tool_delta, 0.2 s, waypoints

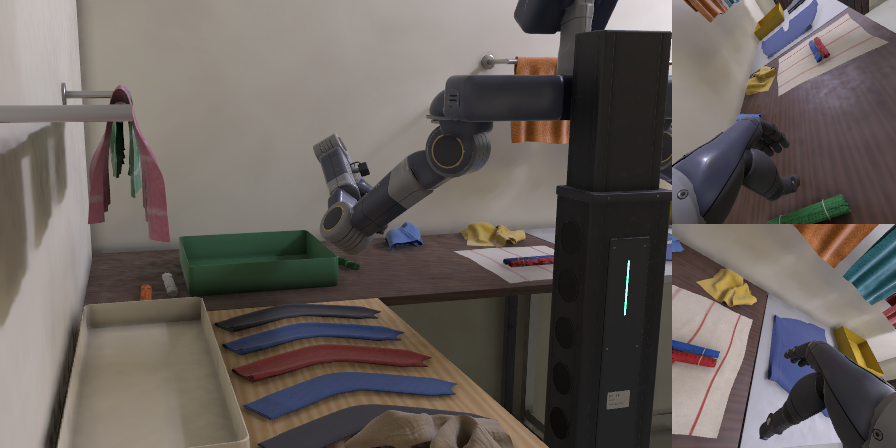R 704 294 1848, 0 100 0, 7 0 100, 96, tips 15 -12 123, 21 106 124, 4 106 125, -13 107 122, -28 104 102. L 90 377 1876, 0 100 -1, -83 0 -56, 43, tips 15 -18 124, 21 -76 126, 4 -76 126, -12 -77 122, -28 -79 109. Base. Camera 468, 0 19 98, 100 0 0

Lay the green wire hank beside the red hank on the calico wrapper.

R500500500 L477533509499500509501t500500500i500500500m500500500r500500500l500500500
